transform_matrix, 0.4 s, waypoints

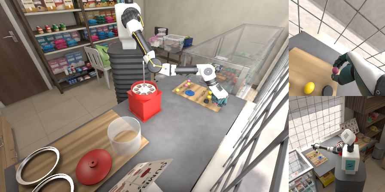R 541 -531 42, 6 6 -100, 66 -75 0, 20, tips 15 27 125, 24 62 126, 7 63 125, -10 40 64, -21 39 58. Base. Camera 102 -1149 584, -1 79 -61, 100 0 -3
matrix: 0.749 0.660 0.063 0.541 0.657 -0.751 0.060 -0.531 0.087 -0.003 -0.996 0.042; gripper: 0.020; thumb: 0.015 0.027 0.125; index: 0.024 0.062 0.126; middle: 0.007 0.063 0.125; ring: -0.010 0.040 0.064; little: -0.021 0.039 0.058
base: 0.000 0.000 0.000

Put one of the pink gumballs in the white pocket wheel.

matrix: 0.771 0.636 0.036 0.519 0.614 -0.758 0.220 -0.606 0.167 -0.148 -0.975 0.183; gripper: 0.005; thumb: 0.015 0.030 0.124; index: 0.024 0.060 0.126; middle: 0.006 0.063 0.124; little: -0.021 0.039 0.059
